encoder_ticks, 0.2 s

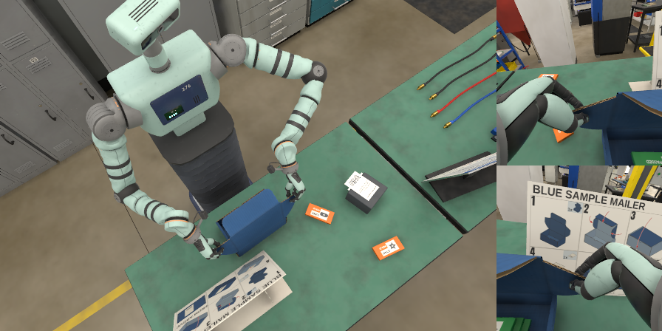R joints 14 22 -17 108 41 -79 84, 487 -159 185, 16 54 -83, 93 -37 -6, 0, tips 10 32 103, 15 40 102, 5 40 56. L joints 49 57 -74 111 35 -59 140, 483 150 185, 18 -54 -82, -91 -40 6, 0, tips 10 -34 103, 15 -42 102, 5 -39 55. Torso joints 451. Base. Camera 796 -105 1320, -41 16 -90, 55 83 -11
2204,2304,1859,3274,2519,1153,3006,0,10,32,103,15,40,102,5,40,56,2609,2701,1205,3309,2442,1374,3646,0,10,-34,103,15,-42,102,5,-39,55,451,0,0,2048

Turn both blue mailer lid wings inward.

2179,2245,1858,3309,2431,1093,3104,0,16,56,91,19,22,91,5,40,54,2578,2666,1235,3339,2446,1243,3755,0,17,-56,92,19,-25,91,5,-38,53,451,0,0,2048
